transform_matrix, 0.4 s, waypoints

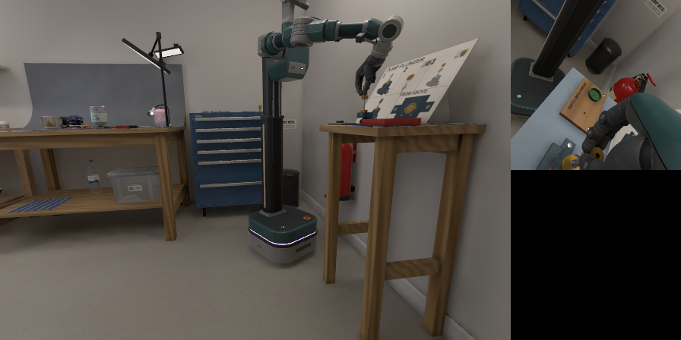R 591 -108 990, 0 0 -100, -90 44 0, 6, tips 19 38 123, 23 53 123, 7 64 124, -10 43 56, -22 42 51. Base. Camera 1122 -1038 884, -79 58 -20, 59 81 -2
matrix: -0.437 -0.899 -0.001 0.591 -0.899 0.437 0.001 -0.108 0.000 0.001 -1.000 0.990; gripper: 0.006; thumb: 0.019 0.038 0.123; index: 0.023 0.053 0.123; middle: 0.007 0.064 0.124; ring: -0.010 0.043 0.056; little: -0.022 0.042 0.051
base: 0.000 0.000 0.000

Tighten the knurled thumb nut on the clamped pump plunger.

matrix: -0.447 -0.895 0.004 0.592 -0.895 0.447 0.007 -0.102 -0.008 -0.001 -1.000 0.991; gripper: 0.000; thumb: 0.018 0.045 0.121; index: 0.023 0.052 0.123; middle: 0.006 0.059 0.123; ring: -0.011 0.043 0.056
base: 0.000 0.000 0.001
